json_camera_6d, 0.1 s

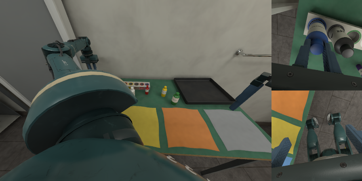R 273 70 180, 0 75 66, 50 57 -65, 110. L -340 -160 729, -1 75 66, 100 1 1, 25. Base. Head 60 41. Camera 520, 0 -75 -66
{"right": {"position": [0.273, 0.070, 0.180], "rotation": [0.869, -0.326, 0.372, 0.495, 0.573, -0.653], "gripper": 0.110}, "left": {"position": [-0.340, -0.160, 0.729], "rotation": [0.000, -0.659, 0.752, 1.000, 0.005, 0.005], "gripper": 0.025}, "base": [0.000, 0.000, 0.000], "head": [1.052, 0.720]}

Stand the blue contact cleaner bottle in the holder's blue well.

{"right": {"position": [0.273, 0.070, 0.180], "rotation": [0.869, -0.326, 0.372, 0.495, 0.573, -0.653], "gripper": 0.110}, "left": {"position": [-0.340, -0.155, 0.734], "rotation": [0.000, -0.659, 0.752, 1.000, 0.005, 0.005], "gripper": 0.000}, "base": [0.000, 0.000, 0.000], "head": [1.050, 0.720]}
